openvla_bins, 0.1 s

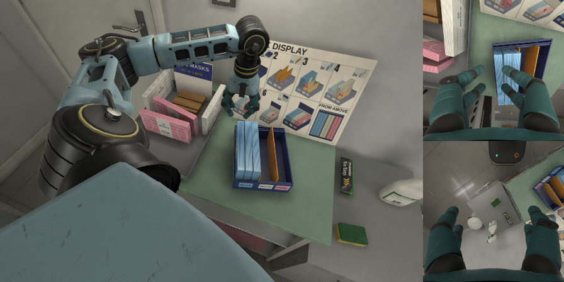R 406 103 212, 0 58 82, -62 -64 45, 112, tips 19 -66 131, 19 66 131, -19 66 131, -19 -66 131. L 84 -96 625, -1 59 81, 98 15 -10, 27, tips 19 21 131, 19 -22 131, -19 -22 131, -19 22 131. Base. Head 51 54. Camera 639, 0 -58 -81

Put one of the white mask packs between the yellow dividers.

128 128 128 128 128 128 255 128 128 128 128 128 128 128 128 128 128 128 128 121 117 139 128 131 133 62 128 128 128 128 128 128 128 128 128 128 128 128 128 128 128 128 128
